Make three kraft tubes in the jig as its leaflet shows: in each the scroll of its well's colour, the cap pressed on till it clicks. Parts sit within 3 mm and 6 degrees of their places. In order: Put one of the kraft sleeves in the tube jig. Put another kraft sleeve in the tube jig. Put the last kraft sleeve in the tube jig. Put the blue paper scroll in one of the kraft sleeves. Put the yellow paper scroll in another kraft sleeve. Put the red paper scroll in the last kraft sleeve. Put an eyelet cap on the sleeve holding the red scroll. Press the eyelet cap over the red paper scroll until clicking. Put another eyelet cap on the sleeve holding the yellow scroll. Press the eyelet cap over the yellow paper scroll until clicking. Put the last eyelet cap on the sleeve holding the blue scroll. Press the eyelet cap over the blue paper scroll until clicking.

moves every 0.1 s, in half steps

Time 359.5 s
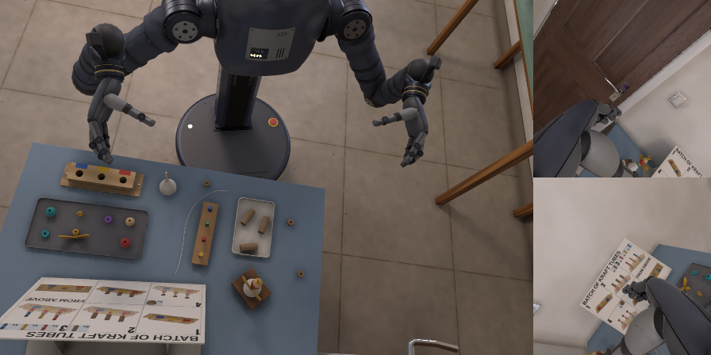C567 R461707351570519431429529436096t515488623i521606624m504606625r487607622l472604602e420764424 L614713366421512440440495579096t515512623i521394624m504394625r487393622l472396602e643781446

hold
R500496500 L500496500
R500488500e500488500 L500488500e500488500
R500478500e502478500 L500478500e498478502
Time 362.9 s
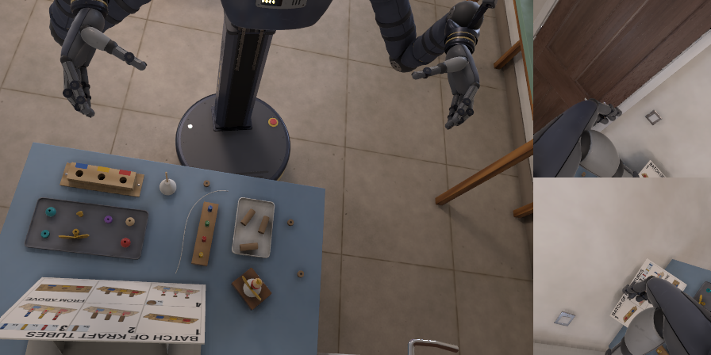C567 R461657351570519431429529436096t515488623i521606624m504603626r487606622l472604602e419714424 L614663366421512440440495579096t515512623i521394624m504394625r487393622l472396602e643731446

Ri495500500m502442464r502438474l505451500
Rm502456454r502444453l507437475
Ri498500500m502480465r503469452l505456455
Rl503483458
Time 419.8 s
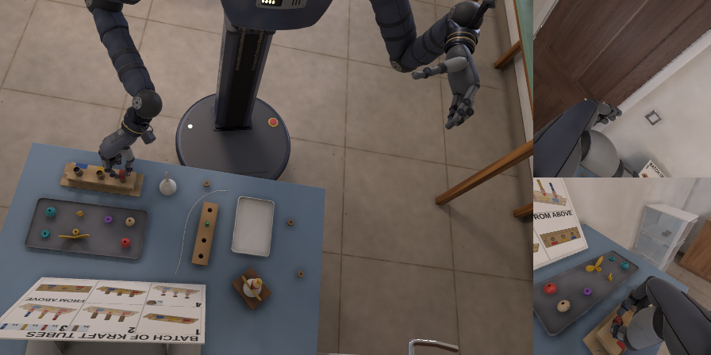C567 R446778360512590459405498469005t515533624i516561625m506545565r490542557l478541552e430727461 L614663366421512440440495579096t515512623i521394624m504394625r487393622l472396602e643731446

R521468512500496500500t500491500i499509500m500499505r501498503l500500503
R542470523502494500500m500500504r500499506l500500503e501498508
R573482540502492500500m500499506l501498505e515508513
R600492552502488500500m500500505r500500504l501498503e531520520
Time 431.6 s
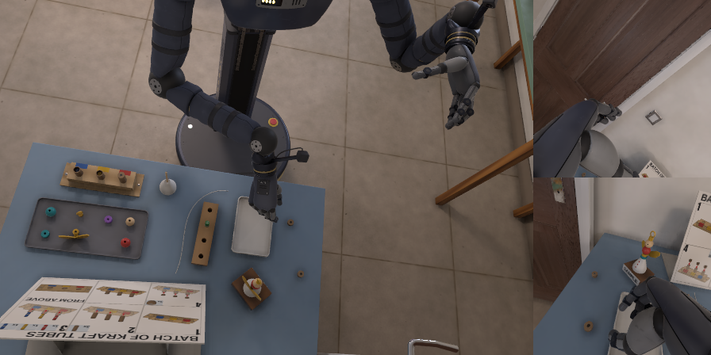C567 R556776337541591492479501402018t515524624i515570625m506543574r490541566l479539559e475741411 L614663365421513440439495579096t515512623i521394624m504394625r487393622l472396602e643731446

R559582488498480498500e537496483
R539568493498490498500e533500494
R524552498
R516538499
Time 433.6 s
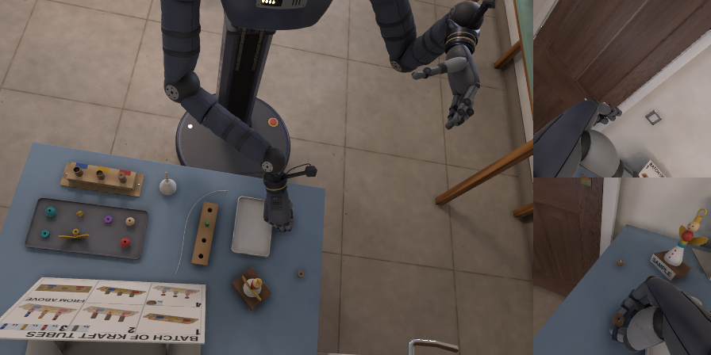C567 R567792335542591495488500401006t515531625i516561625m506543574r490541565l479539559e484740410 L614663365421512440440495579096t515512623i521394624m504394625r487393622l472396602e643731446

R480448498504508498500t501507498i501494498
R458440499506518498500t501505499i500496499m500500497r500500497
R426432494510530499500t501506499i500495499m500500497r500500497l501501498e462500503
R401428488514538497500t501507498i501494498m500500497l501501498e454498503
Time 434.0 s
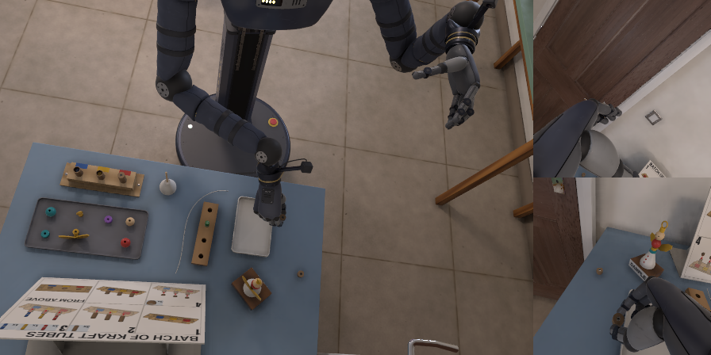C567 R555778334542591493472506404006t516531625i515561625m506544570r490540561l479540556e479741411 L614663366421512440440495580096t515512623i521394624m504394625r487393622l472396602e643731446

R383432487516544497500t501508498i501492498m500500497r500500497l500501498e454498505
R374440493516546499500t501509497i501491497m500500497l500500498e457498509
R372450500514548503500t501510497i501490497m500500497r500501497l500500498e459498513
R369456506514548505500t501511497i502489497m500500497l500501498e459498513
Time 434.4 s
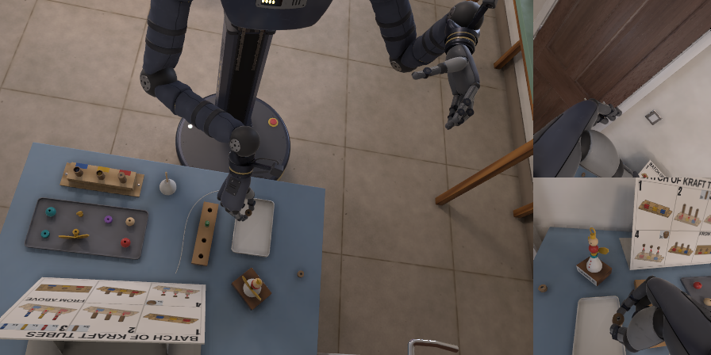C567 R529766333539591489442515420005t516532624i515561625m506544566r490541559l478540553e469740413 L614663365421512440440495580096t515512623i521394624m504394625r487393622l472396602e643731446

R367462514512546505500m500500497r500501498l500501498e457498517
R366466520512544505500m500501498r500501498e454498521
R368474528510544507500m500501498l500501499e454496527
R369480534507544509500e452494530
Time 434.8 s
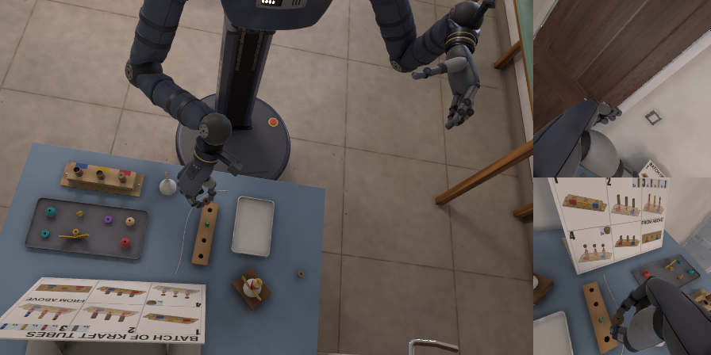C567 R500759338531594484419518444006t516532624i516560626m506545563r490542556l478542551e459740418 L614663365421512440440495580096t515512623i521394624m504394625r487393622l472396602e643731446

R369486540507542511500
R370492546507540511500
R372500551505538512500
R372506552503536512500e443486560
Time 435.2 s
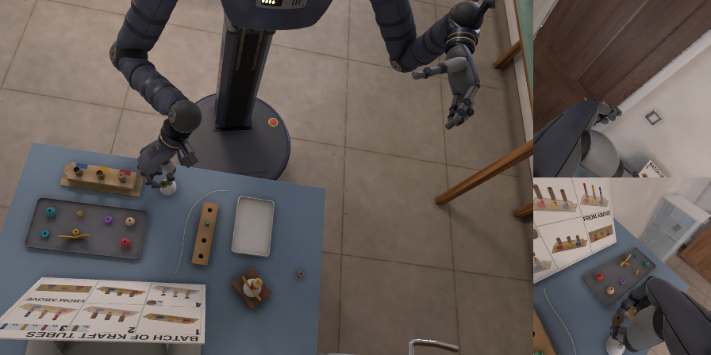C567 R473758348519596480405513470006t516532624i516560626m506545563r490542556l478542551e449738428 L614663366421512440440495580096t515512623i521394624m504394625r487393622l472396602e643731446

R374516555501534512500e443482566
R375526557501532512500t502509497i501491497r500501499e450480572
R380538555501530512500t502511497i501490496e458480575
R388546550501526512500e467478572
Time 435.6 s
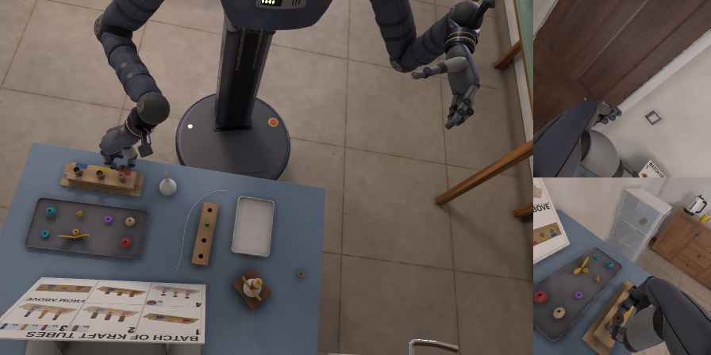C567 R446764360507597478400505492006t516532624i516560625m506545563r490543556l478542551e438734443 L614663366421512440440495580096t515512623i521394624m504394625r487393622l472396602e643731446

R409548539501520510500e480482557
R430546527499516508500e489488541
R451540516500510506500
R467530510500506504500t501507498i501493498
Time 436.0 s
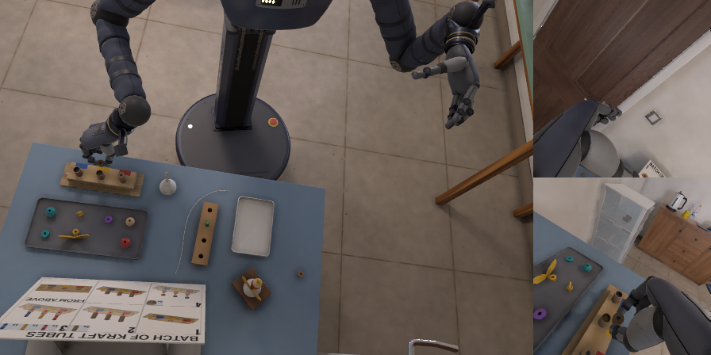C567 R432774365500597477400500502006t517532624i516561625m506545563r490543556l478542551e435731453 L614663366421512440440495580096t515512623i521394624m504394625r487393622l472396602e643731446

R484516505t500504499i500496499m500500501r500500501l501499501
R496506502500502500500m500500502r500499502
Rm500499503r500499503l501499502
hold
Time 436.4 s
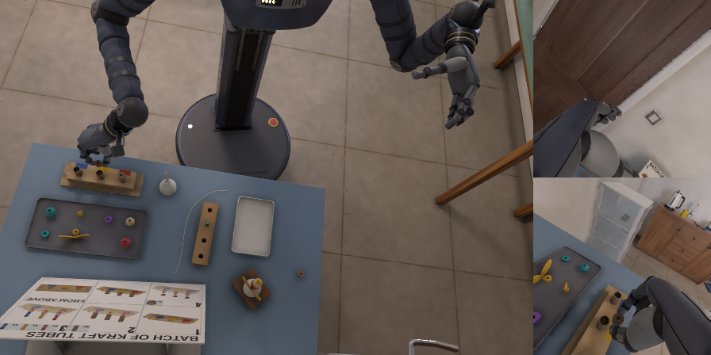C567 R431775366499597477400500503006t516531624i515561625m506544565r490542558l479541553e435731454 L614663366421512440440495579096t515512623i521394624m504394625r487393622l472396602e643731446

hold
R501504490
R501510482500500502500
R502512480
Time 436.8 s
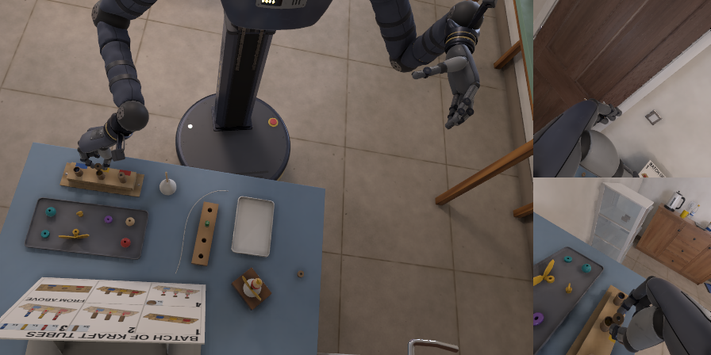C567 R431776363499597477400499503006t516531624i515561625m506544566r490542559l479541553e435732452 L614663366421512440440495579096t515512623i521394624m504394625r487393622l472396602e643731446

R499510482
R499508488
R500508496
R500508500
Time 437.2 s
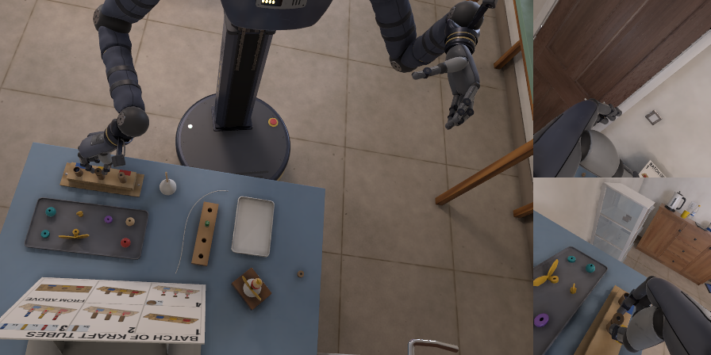C567 R431778361498597477400499503006t516531624i515561625m506544566r490542559l479541553e436733450 L614663366421512440440495579096t515512623i521394624m504394625r487393622l472396602e643731446

R500508500
R500506500496500500500
R500504500492500499500
R500504502484500501500
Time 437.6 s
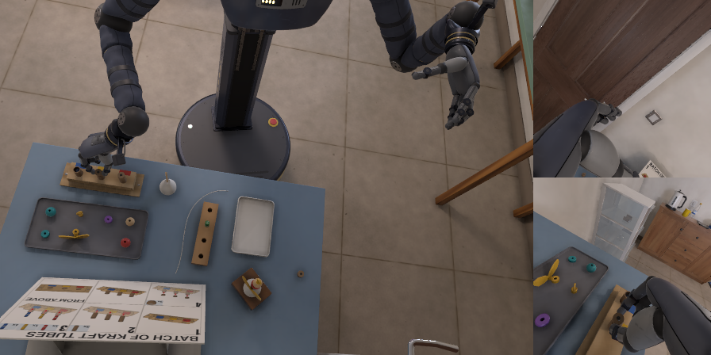C567 R431779361499596473400499503006t516531624i515561625m506544566r490542559l479541553e437733451 L614663365421513440440495579096t515512623i521394624m504394625r487393622l472396602e643731446

R500504504478500500500
R501506508476500500500e499494538
R499506508478500500500
R500504504486500501500
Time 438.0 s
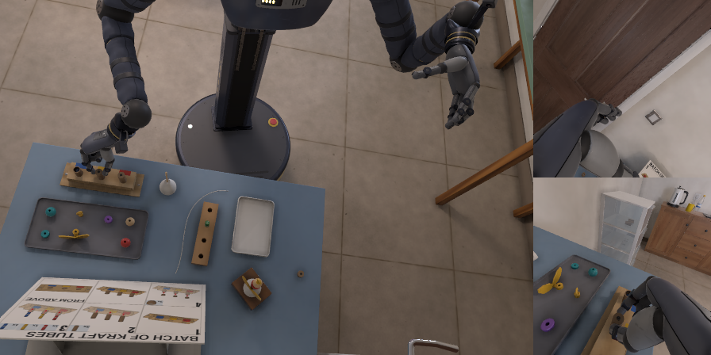C567 R431780362498591458400499503006t516531624i515561625m506544566r490542559l479541553e437732458 L614663366421512440440495580096t515512623i521394624m504394625r487393622l472396602e643731446

R500504500
hold
hold
hold
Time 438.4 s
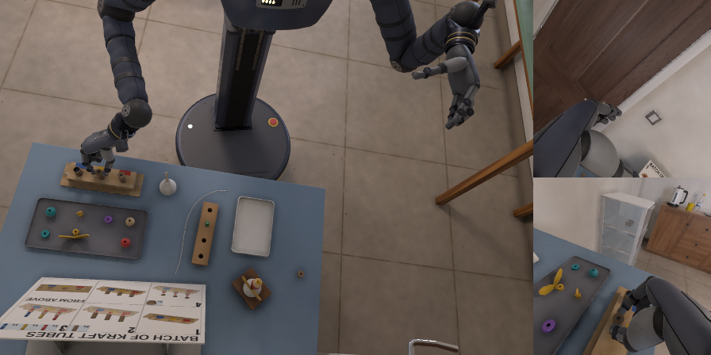C567 R431781362498590457400499503006t516532624i515561625m506544566r490542559l479541553e438733459 L614663366421512440440495579096t515512623i521394624m504394625r487393622l472396602e643731446

R500502502t500503499i500496499m500500501l500500501
Rt500501500i500499500l500500501
R500502500t500499500i500501500m500500499l500500499
Rt500498500i500502500m500500499l500500499
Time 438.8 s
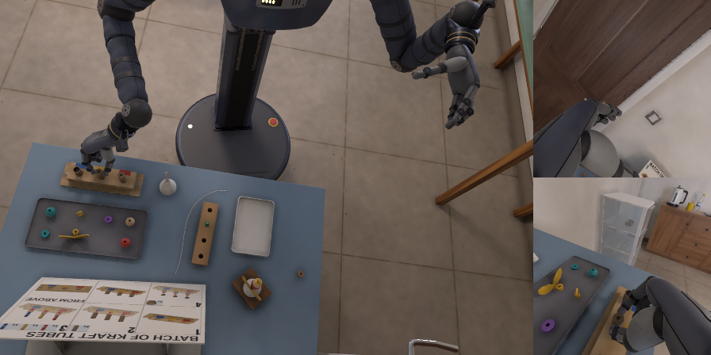C567 R431781362498591458400499503007t516530624i515562625m507544566r490542559l478541553e438733460 L614663366421512440440495579096t515512623i521394624m504394625r487393622l472396602e643731446

R500500500t500497500i500503500
R500496500t500496500i500504500
R500490500t500494500i500507500m500501503r500499503l501499502
R500484500t499495500m500500504r500498503l501499504
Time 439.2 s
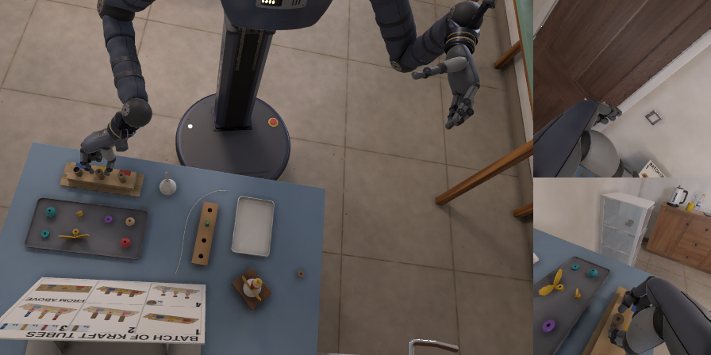C567 R431780362498591458400499504016t516525624i515568625m507544567r490541560l479540554e438732460 L614663366421512440440495579096t515512623i521394624m504394625r487393622l472396602e643731446

R504478500500500498500r500498504l500499503
R510476499501498492500m500500506r500499503l500500503
R518480497499500486500m500500505l500500502
R524488498499500484500m500500502r500500502
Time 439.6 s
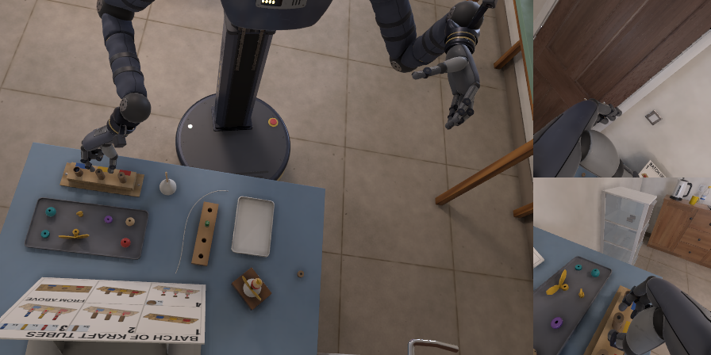C567 R434775362504590457400506503019t516523624i515570625m507544573r490540564l479540558e437732460 L614663366421512440440495579096t515512623i521394624m504394625r487393622l472396602e643731446

R520498500499500486500m500500502r500500502l500500502
R510506499
R504512500r500501501
R500514500l500499501
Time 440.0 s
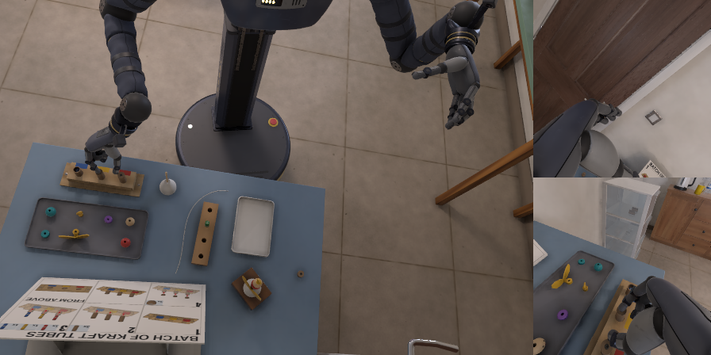C567 R436776361508590457401511503018t515523624i516570625m507544574r490540566l478540559e439733460 L614663366421512440440495579096t515512623i521394624m504394625r487393622l472396602e643731446

R498516500e496498500
R498522502502500498500i499501500
R498524502
R500528502i498504501
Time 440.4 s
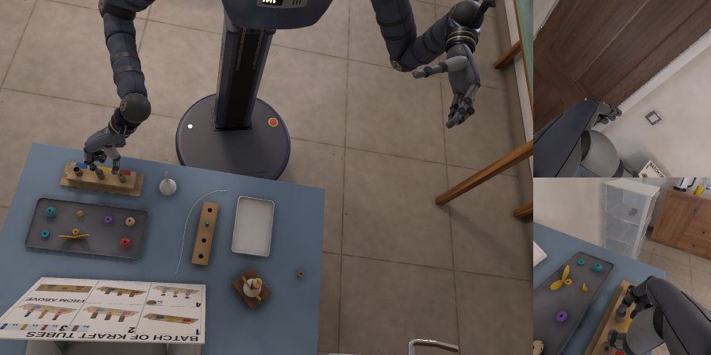C567 R435777361507590456401510503016t515523624i516566624m507544574r490540566l478539560e438733460 L614663366421512440440495580096t515512623i521394624m504394625r487393622l472396602e643731446

hold
Ri497508503
Ri497509503
Ri497510503
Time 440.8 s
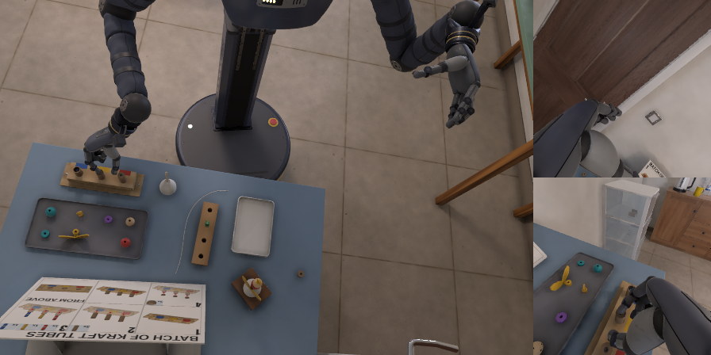C567 R435777361507589456400509503016t515523624i516565624m507544574r490540566l478539560e438733460 L615663366421512440440495580096t515512623i521394624m504394625r487393622l472396602e643731446

Ri497511502
Ri497512502
R504516500i496513502
R506500500i496513502
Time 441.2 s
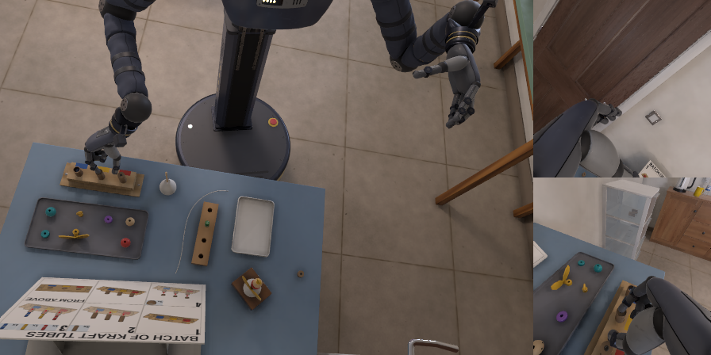C567 R436776361507590456401510503019t515523624i515570626m507544574r490540566l478539560e438733460 L615663366421512440440495579096t515512623i521394624m504394625r487393622l472396602e643731446

R506486500i497512501
R504472498
R515460491500494498500i500499500e489492489
R535454485498486500500i502493499e487492481
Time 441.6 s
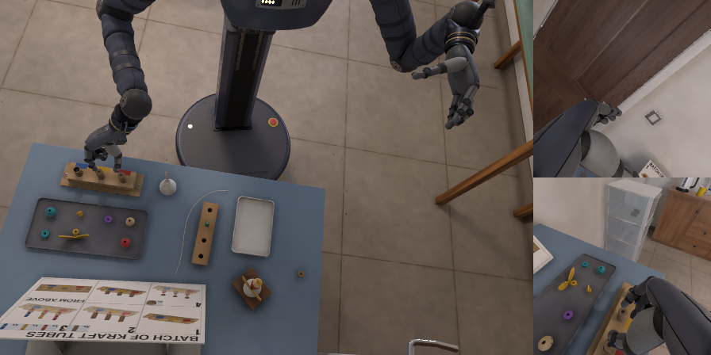C567 R439770360510590458401511500023t515523624i513578626m507544574r490540566l478539560e437732458 L614663366421513440440495579096t515512623i521394624m504394625r487393622l472396602e643731446

R564452473498476502500i502491499e492500467
R590448457496468502500e500508450
R604452448496462500500e507512436
R611458444498460500500e515512429
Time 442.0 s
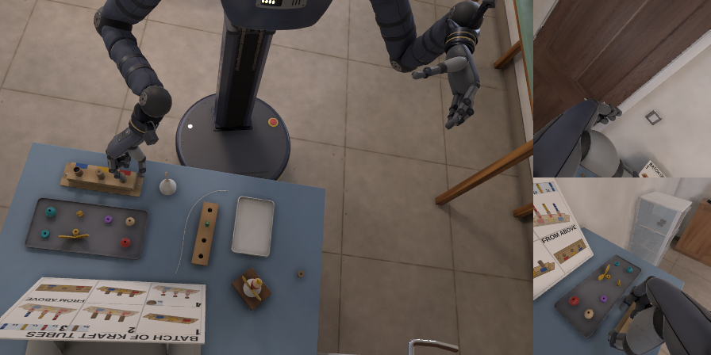C567 R458760351519589459403510476019t515523624i515571625m507544574r490540566l478539560e437734448 L614663365421513440439495579096t515512623i521394624m504394625r487393622l472396602e643731446

R613464444498458502500e522512425
R615468444496458502500e528512426
R616474445496458500500e534512426
R616478445496458500500e540510427
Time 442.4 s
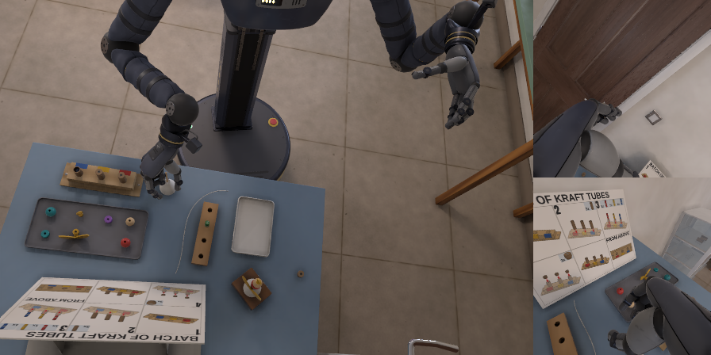C567 R483753339530589464415508448019t515523624i515571625m507544574r490540566l478539560e443736432 L614663366421512440439495579096t515512623i521394624m504394625r487393622l472396602e643731446

R617484443496458500500e544506427
R619488443496458500500e547502429
R619490443496460500500e551498430
R619494443496460500500e553494432
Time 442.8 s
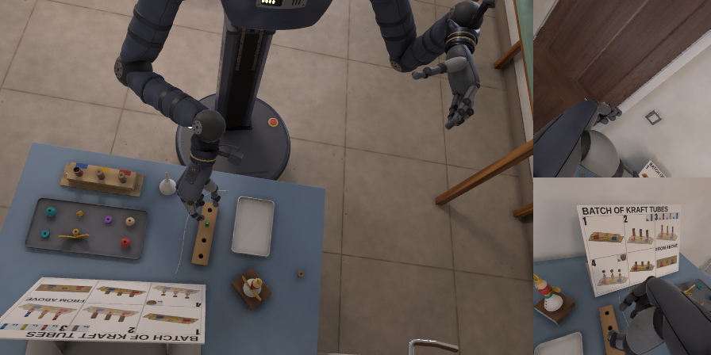C567 R509751327539588473434506425019t515523624i515571625m507544574r490540566l478539560e453737416 L614663366421513440439495579096t515512623i521394624m504394625r487393622l472396602e643731446

R619500443496460500500e557492434
R619504441496460500500e559488438
R619510441496462500500e563484441
R619516443496464500500e566480443
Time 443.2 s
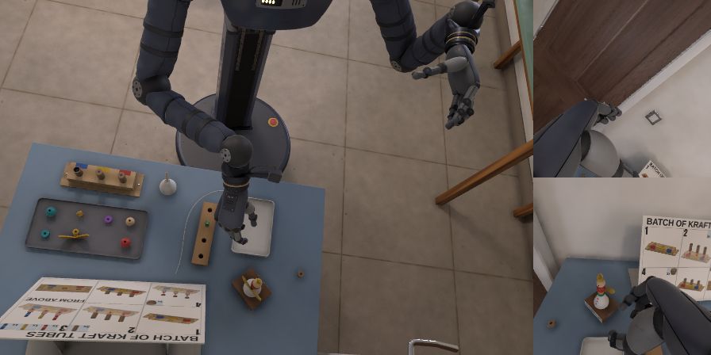C567 R534752314544588483458503409019t515523624i515571625m507544574r490540566l478539560e466734402 L614663366421513440439495579096t515512623i521394624m504394625r487393622l472396602e643731446

R617524443496466500500e570476447
R615532444496468500500e574472451
R608542448496472498500
R598552453498476498500
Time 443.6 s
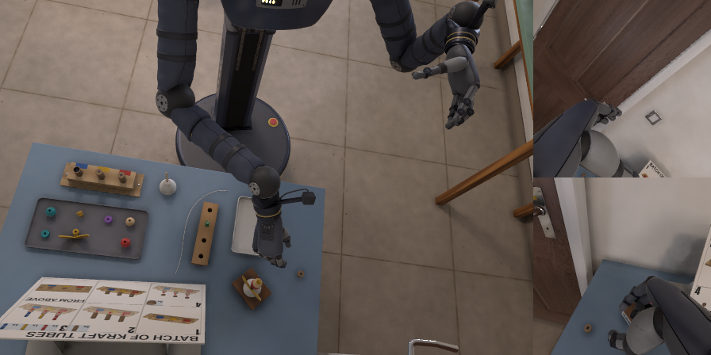C567 R558759303547588491480501402019t515523624i515571625m507544574r490540566l478539560e482728390 L614663366421513440439495579096t515512623i521394624m504394625r487393622l472396602e643731446

R579552462498482500500
R556546474498488500500
R531532486498494498500
R510516495
